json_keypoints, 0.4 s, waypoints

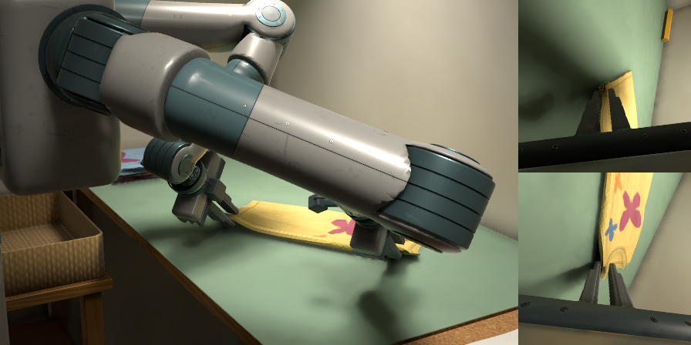R 596 -159 809, 63 44 -64, 52 37 77, 16. L 404 118 808, 63 44 -64, 53 37 77, 16. Base. Camera -209 -1188 1332, 44 85 -29, 89 -46 0
{"right": {"points": [520.4, -211.1, 885.7, 586.9, -165.4, 795.1, 605.6, -152.2, 822.6]}, "left": {"points": [328.6, 65.5, 884.4, 413.6, 125.1, 821.5, 394.5, 111.8, 793.7]}, "base": [0.0, 0.0, 0.000]}

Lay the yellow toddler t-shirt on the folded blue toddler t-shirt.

{"right": {"points": [493.7, -229.8, 903.9, 557.0, -185.9, 809.9, 578.2, -171.4, 838.9]}, "left": {"points": [301.5, 46.9, 903.7, 385.8, 105.2, 838.2, 364.3, 90.0, 808.9]}, "base": [-0.2, 0.0, 0.000]}
